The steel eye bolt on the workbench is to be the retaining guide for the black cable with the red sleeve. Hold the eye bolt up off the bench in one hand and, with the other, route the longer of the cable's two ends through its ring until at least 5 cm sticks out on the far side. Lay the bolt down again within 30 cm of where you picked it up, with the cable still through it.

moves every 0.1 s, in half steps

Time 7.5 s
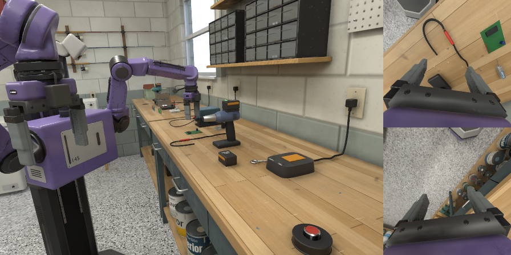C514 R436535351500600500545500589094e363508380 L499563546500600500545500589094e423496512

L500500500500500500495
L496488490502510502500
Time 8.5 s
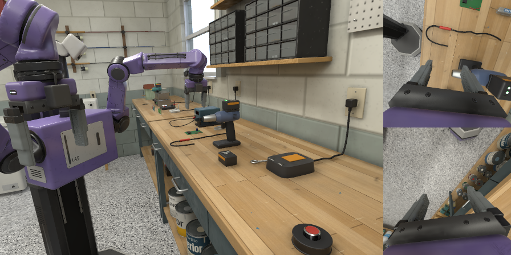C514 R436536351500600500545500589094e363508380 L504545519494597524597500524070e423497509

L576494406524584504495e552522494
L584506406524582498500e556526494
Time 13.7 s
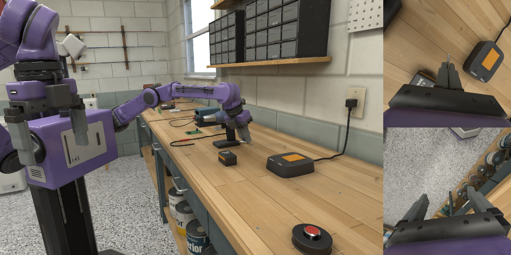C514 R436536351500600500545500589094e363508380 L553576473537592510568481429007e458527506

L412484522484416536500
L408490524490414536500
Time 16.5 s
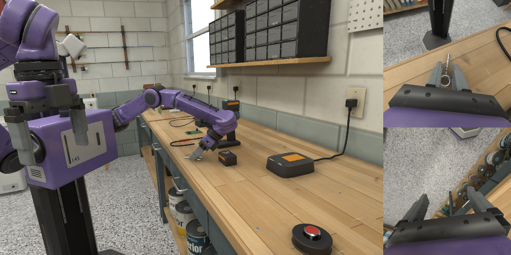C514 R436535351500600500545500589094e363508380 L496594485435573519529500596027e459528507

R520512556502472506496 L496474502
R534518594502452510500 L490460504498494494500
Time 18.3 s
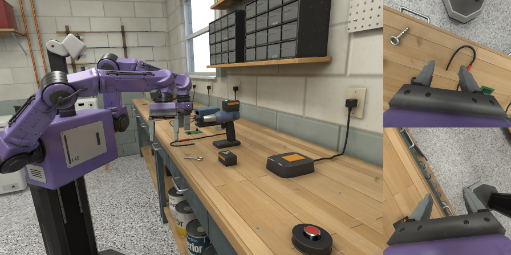C514 R475561444501589455400499495073e401511428 L488572529497600497451501587060e411493514

R558544604482412494500e532540514 L558510614e566500538
R556542598484414490500e534544500 L570516608502498498500e584504552
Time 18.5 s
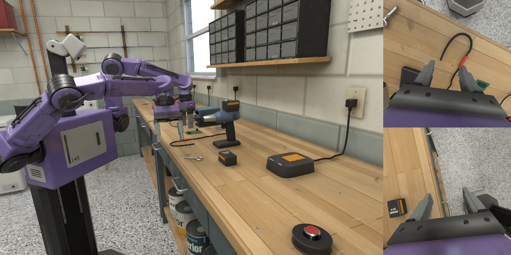C514 R479565453515587453405499468073e403515430 L492573539500600499448501586060e416493517

R554540594484414488500e530540496 L578518602e592512556
R550538592486416486500 L586524594
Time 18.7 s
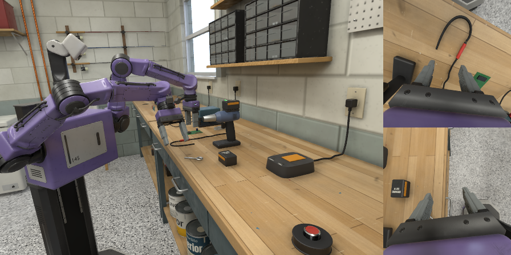C514 R484569462529584454416499445073e406518430 L499575549500600499448501585060e424493522

R548538590488418486500 L592526588
R546540586490420484500 L598530578
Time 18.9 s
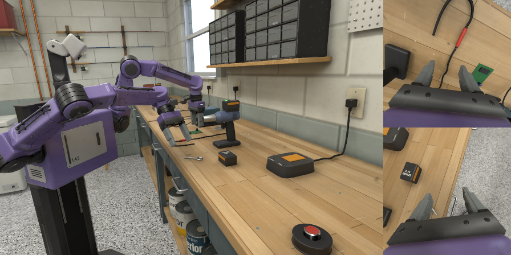C514 R488573470543581460433499426073e408521430 L506577556500600499448501585060e432495527

R542540580492422484500 L600534568
R536534570496436486500 L594534552
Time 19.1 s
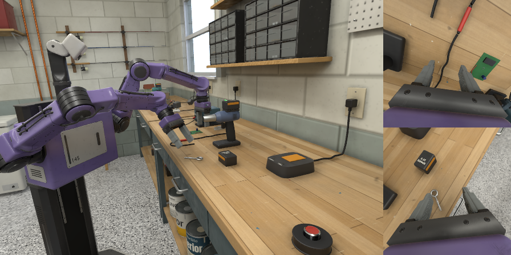C514 R492577477555578469452499412073e410523429 L515579563500600499448501585060e441499533

R528528554498454488500 L580530536
R518520536500476492500 L558522520
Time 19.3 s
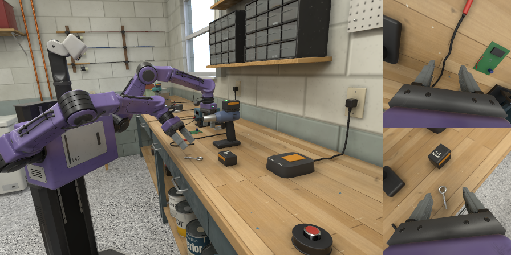C514 R494579483562575478467499406073e411526428 L522582567500600499448501585060e448504537

R510512520500490496500 L538514512
R504504508
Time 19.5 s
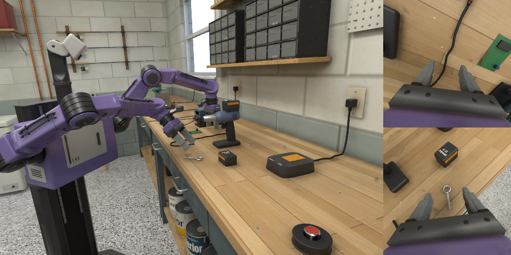C514 R495581485564574481471500404073e412527429 L526584568500600499448500586060e451507538

R502500502 L508502500
hold
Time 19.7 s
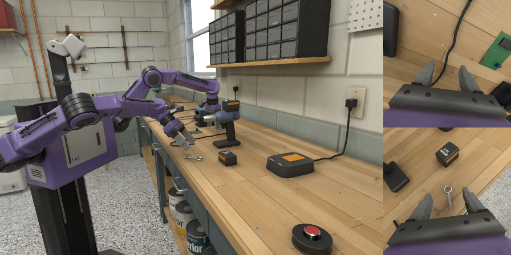C514 R496581486564574481471500404073e412527429 L527584568500600499448501586060e452507539

hold
hold
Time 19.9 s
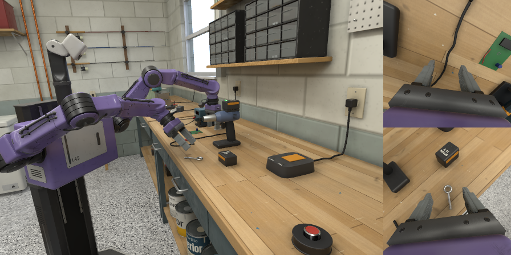C514 R496581486564574481471500404073e412527429 L527584568500600499448501586060e452508539

R498514500 L500512498
R498530502500500500460 L500526498500500500471
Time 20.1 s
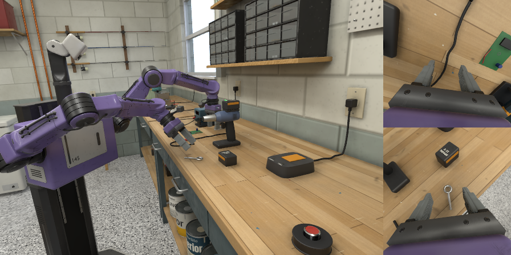C514 R496581486564574481471500404073e412527429 L527584568500600499448501586060e452508539

R498552502500500500460 L500546496
R498560502500500500461 L500556496502500500500
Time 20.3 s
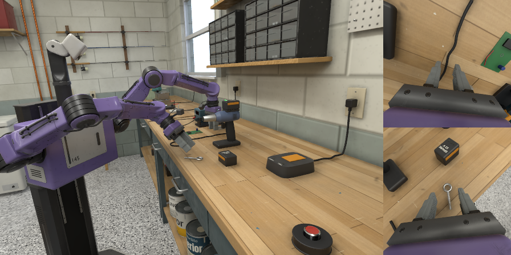C514 R495585486564574481471500404037e413529429 L527588568500600499448501586031e453508538

R498556500 L500554498
R498542500 L500542498
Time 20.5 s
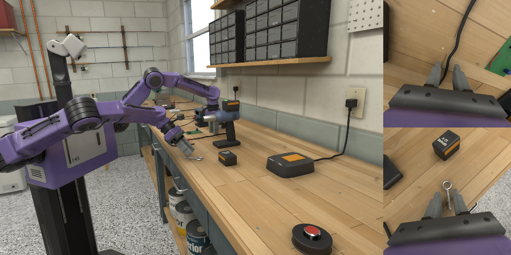C514 R495591486564574481471500404030e414531429 L527593568500600500448500586031e454510538

R498526500 L500526500
R500514500 L498514500
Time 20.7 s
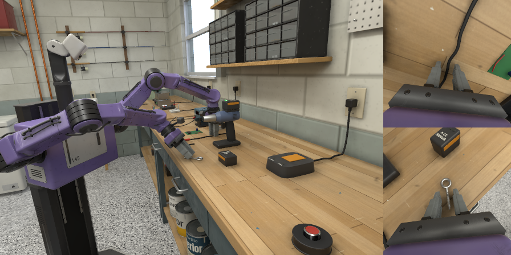C514 R495594486564574481471500404030e414533429 L527596568500600500448500586031e455511538

R500508500 L500506500
hold
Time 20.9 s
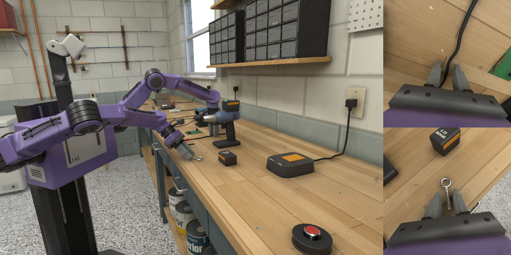C514 R495594486564574481471500404030e414533429 L527597568500600500448500586031e455511538

L500502498
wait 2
R500502500500500502470 L500502498500500500470
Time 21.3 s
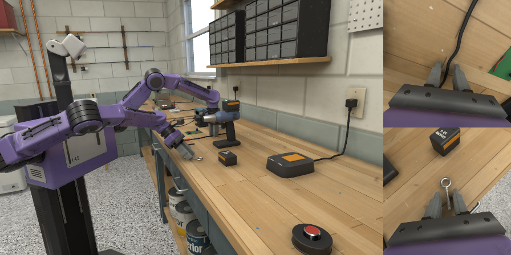C514 R495594486565574481471500404030e414533429 L527597568500600500448500586031e455511538

hold
L500502500
